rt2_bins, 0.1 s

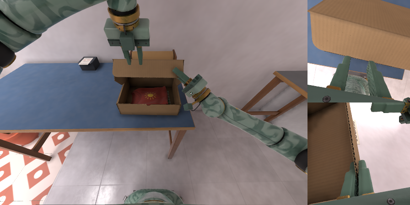R 555 -91 1056, 59 71 38, -54 0 84, 2. L 530 67 1115, 31 0 -95, 0 -100 0, 30. Base. Head 0 49. Camera 178 0 1290, 66 0 -75, 0 -100 0

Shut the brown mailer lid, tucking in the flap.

0 128 128 127 128 125 128 255 128 122 128 127 129 128 186 128 128 128 128 128
